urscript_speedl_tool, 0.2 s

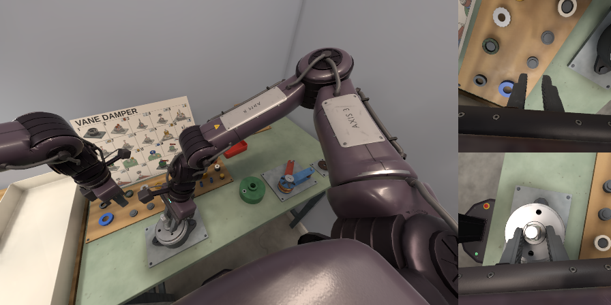R -177 480 165, -36 88 -31, -66 -1 75, 31. L -347 463 228, 0 100 0, 78 0 -63, 21. Base. Camera 569, 0 72 69, 100 0 0

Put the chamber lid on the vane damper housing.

speedl(in_tool([-0.014, -0.002, 0.022, 0.00, 0.00, 0.00]), a=5) # right
rq_move(255) # right
speedl(in_tool([0.000, 0.000, 0.000, 0.00, 0.00, 0.00]), a=5) # left
rq_move(207) # left
set_base([0.000, 0.000, 0.00])
